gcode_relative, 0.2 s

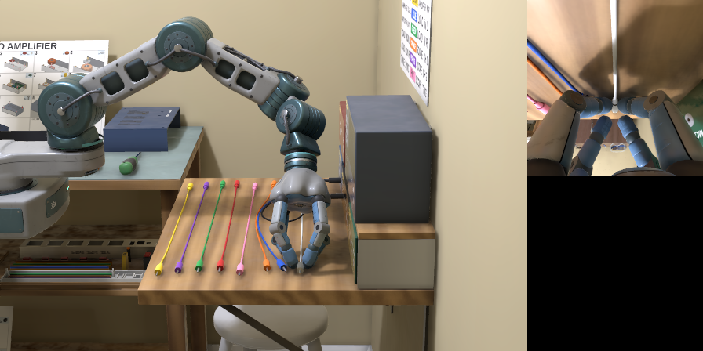R 675 -261 24, -1 -60 -80, 69 -58 43, 18, tips 0 -18 157, 18 0 157, 0 19 158, -20 0 158. Base. Camera 669 -1697 604, -4 96 -29, 100 3 -2

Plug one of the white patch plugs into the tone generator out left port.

G91 G1 X0.0 Y0.0 Z0.0 A0.0 B0.0 C0.0 S6.3
M100 (thumb) 0.0 7.3 -4.7
M100 (index) -11.6 0.0 -7.6
M100 (middle) 0.0 -14.2 -7.9
M100 (ring) 13.2 0.0 -8.0
